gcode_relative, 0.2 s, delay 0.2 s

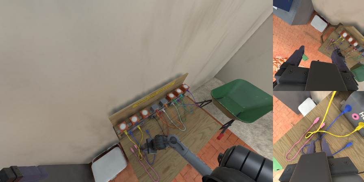R 254 -153 103, 20 34 -92, 85 -53 -1, 25. L 321 210 653, 0 0 -100, 38 -92 0, 94. Base. Camera 221 -44 955, 50 -36 -79, -58 -81 0

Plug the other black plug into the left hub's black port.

T1 G91 G1 X1.3 Y2.0 Z-7.3 A0.0 B0.0 C0.2 S25.5
